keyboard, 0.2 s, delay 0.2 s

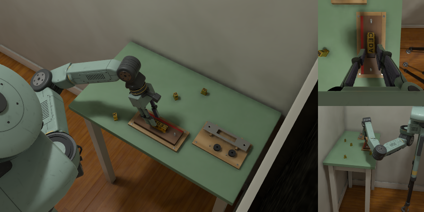R -41 1125 717, 31 93 -20, -55 0 -84, 30. Base. Camera 1195, -1 83 56, 100 2 0

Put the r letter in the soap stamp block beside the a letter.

> a19 r4 w42 i13 q4 j2
